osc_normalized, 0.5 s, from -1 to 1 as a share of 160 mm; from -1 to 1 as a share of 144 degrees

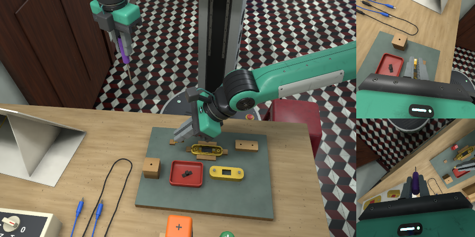R 475 -126 263, -1 0 -100, 25 97 0, 16. L 581 54 101, 25 -63 -73, -93 -36 0, 9. Camera 993 222 700, -59 -24 -77, -33 94 -4

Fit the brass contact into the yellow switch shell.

[0.000, 0.001, 0.000, 0.000, 0.000, 0.000, 0.99, -0.061, 0.204, -0.052, 0.001, 0.002, -0.027, 1.00]
